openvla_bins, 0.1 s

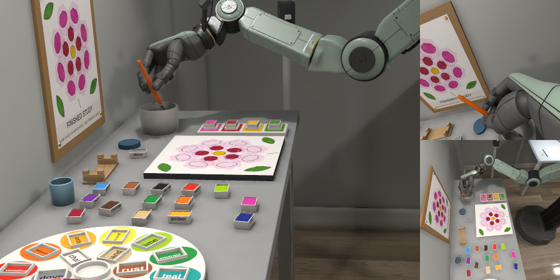R -133 -129 1478, -29 81 -51, -88 -3 47, 6, tips 20 42 149, 31 66 150, 8 69 150, -14 52 68. Camera 425, -5 -96 -29

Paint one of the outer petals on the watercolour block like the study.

122 120 126 128 128 128 0 128 128 128 128 128 128 128 128 128 128 128 128
